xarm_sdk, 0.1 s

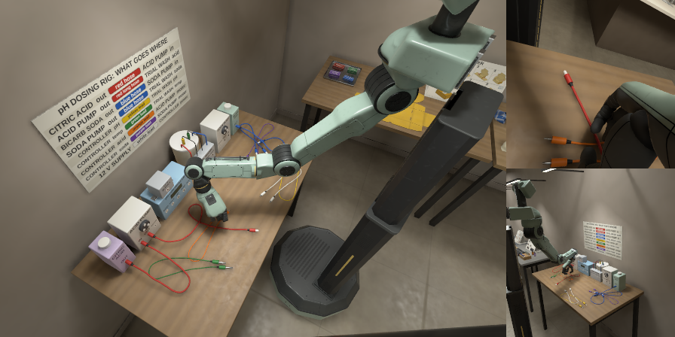R 422 408 928, 16 -14 -98, -95 26 -19, 12, tips 22 34 129, 23 78 130, 8 52 89, -13 48 80. Base. Camera -62 767 1976, 40 -48 -78, -74 -67 3
arm.set_servo_cartesian([422.1, 407.8, 927.6, -169.0, -5.1, -106.5])
arm.set_gripper_position(88)
arm.move_thumb(21.9, 34.1, 128.9)
arm.move_index(23.3, 78.1, 130.2)
arm.move_middle(7.9, 52.3, 89.3)
arm.move_ring(-13.4, 48.2, 79.8)
base.move(0.0, 0.0, 0.0)

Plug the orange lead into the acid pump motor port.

arm.set_servo_cartesian([416.8, 397.6, 915.3, -170.7, -6.4, -98.4])
arm.move_thumb(21.3, 33.3, 128.2)
arm.move_index(23.2, 77.8, 130.2)
arm.move_middle(7.9, 52.5, 88.7)
arm.move_ring(-13.5, 48.2, 79.9)
